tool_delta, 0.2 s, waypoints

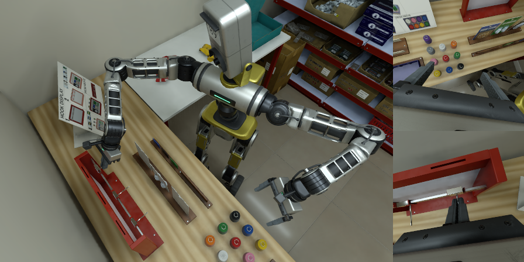R -381 894 398, -39 87 -31, -65 -2 76, 3. L 244 819 212, -49 86 -10, -21 0 98, 110. Base. Camera 1147, 1 84 54, 100 -1 0

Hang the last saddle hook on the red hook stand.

R491500518500500500497 L500500500499501500500 B500500500
